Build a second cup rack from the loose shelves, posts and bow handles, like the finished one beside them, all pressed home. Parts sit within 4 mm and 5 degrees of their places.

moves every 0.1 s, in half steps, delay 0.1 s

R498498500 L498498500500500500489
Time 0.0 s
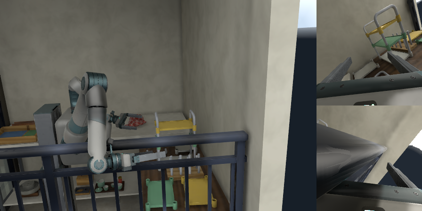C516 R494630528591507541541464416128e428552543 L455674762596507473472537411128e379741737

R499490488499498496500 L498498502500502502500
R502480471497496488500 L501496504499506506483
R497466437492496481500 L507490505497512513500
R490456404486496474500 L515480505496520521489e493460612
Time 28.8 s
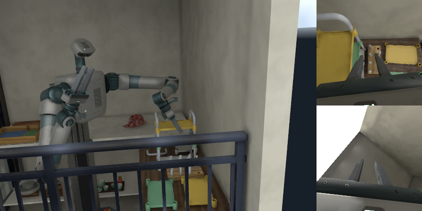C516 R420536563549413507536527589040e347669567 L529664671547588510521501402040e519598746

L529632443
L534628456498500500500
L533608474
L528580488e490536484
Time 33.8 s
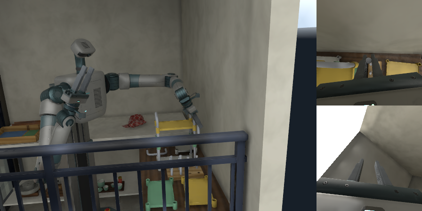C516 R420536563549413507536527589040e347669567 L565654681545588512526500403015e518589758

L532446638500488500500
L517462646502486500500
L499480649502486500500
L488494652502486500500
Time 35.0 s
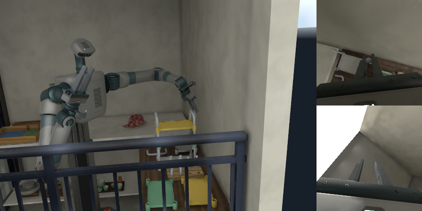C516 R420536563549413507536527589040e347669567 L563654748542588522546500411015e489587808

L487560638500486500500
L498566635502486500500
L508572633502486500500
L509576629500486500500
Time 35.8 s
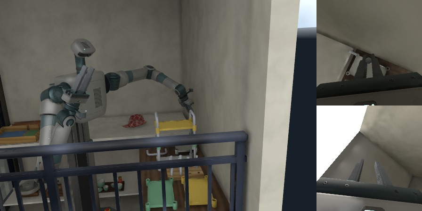C516 R420536563549413507536527589040e347669567 L561676790538588528559500419015e472585822

L386546590500488500500
L376542582500488500500
L373544576500490500500e415476541
L376548571500492500500
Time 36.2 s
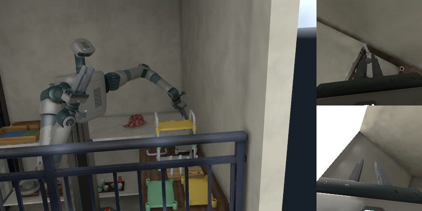C516 R420536563549413507536527589040e347669567 L544684804536588530564500423015e459581829

L387562563
L403572552
L433574533
R498500498 L463562516
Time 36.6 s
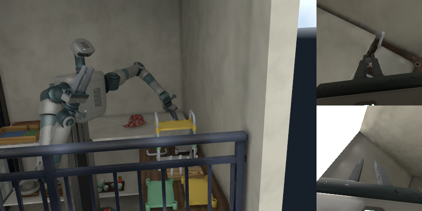C516 R420536563549413507536527589040e347669567 L529692813536588531566500425015e452579832

L485542505
hold
hold
hold
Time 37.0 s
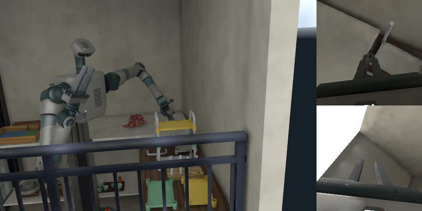C516 R420536563549413507536527589040e348669567 L525701815535588531566500425015e454580831

hold
hold
hold
hold
L497496497
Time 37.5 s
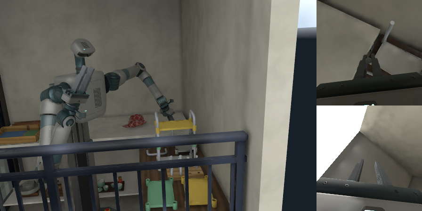C516 R420536563549413507536527589040e348669567 L525701815535588531566500425015e454580831

hold
hold
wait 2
L498508498
L498520498502500498500
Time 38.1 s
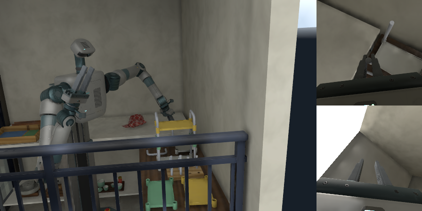C516 R420536563549413507536527589040e348669567 L524701815535588531566500425015e455580831

L498530498
L498534498
L498534500
L498534500
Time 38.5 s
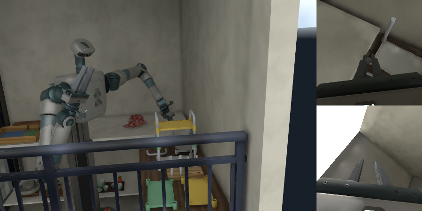C516 R420536563549413507536527589040e347669567 L525706815536588532566500425015e458582829

L498532498
L496530499
L496530501
hold
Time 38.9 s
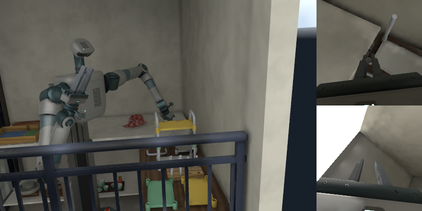C516 R419536562549413507536527589040e348669568 L524708815537587533567500425016e461583828

L498528500
hold
hold
hold
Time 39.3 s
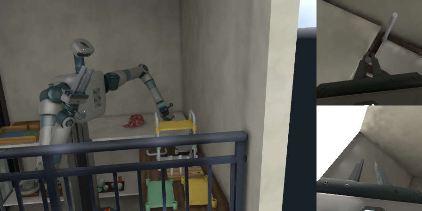C516 R419536562549413507536527589040e348669568 L525709815537587533566500425015e461584828

L498508500
L498500500498502502531
L498498500
L498496500498500500500
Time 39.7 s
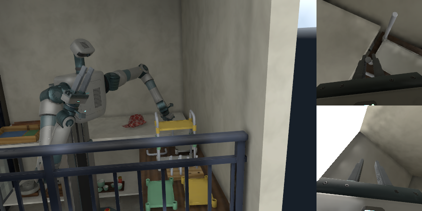C516 R420536563549413507536527589040e348669567 L525710815536588532566500425046e461584828

hold
hold
hold
L498498500
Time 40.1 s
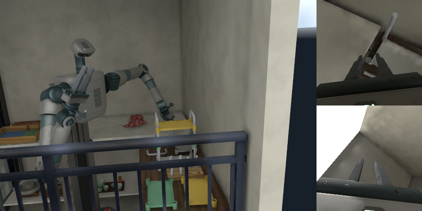C516 R420536563549413507536527589040e347669567 L524709815536588532566500425046e460583828

hold
hold
hold
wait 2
L492484493
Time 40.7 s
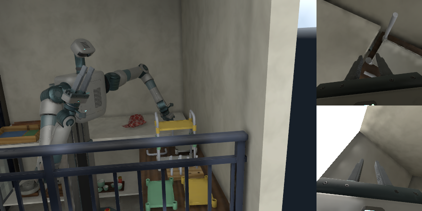C516 R420536563549413507536527589040e347669567 L524709815536588532566500425046e460583828

L485464487e468494515
L472432473e447482521
L463404461e432474527
L467388440e443476520
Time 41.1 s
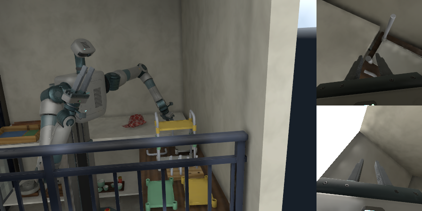C516 R420536563549413507536527589040e347669567 L522703813536588532566500425046e454581831

L477382421
L498388402
L511398389
L521408379
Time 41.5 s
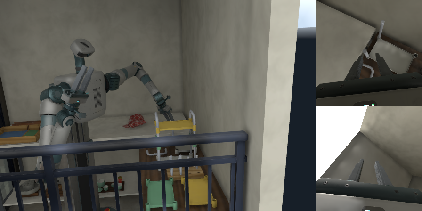C516 R420536563549413507536527589040e348669567 L519688803536588532566500425046e449579833

L526414374
L528418371
L527422369
L524426366
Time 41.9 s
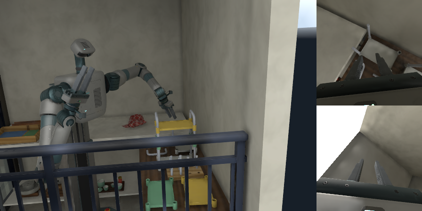C516 R420536563549413507536527589040e348669567 L523673781536588532566500425046e462582828

L522430364500500500497
L515432362
L511436361
L502440358
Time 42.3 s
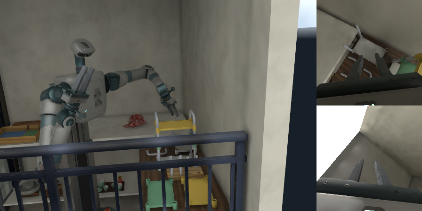C516 R420536563549413507536527589040e347669567 L527662760536588532566500425043e480586816

L498442355e623510388
L493446354
L491448355
L489452355
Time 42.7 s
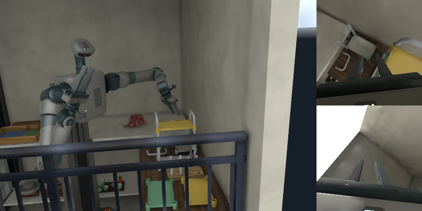C516 R420536563549413507536527589040e347669567 L527653738536588532566500425043e498588798

L487456353500500500497e598486348
L484466350e587466342
L484474348e577438336
L484490348e566424328
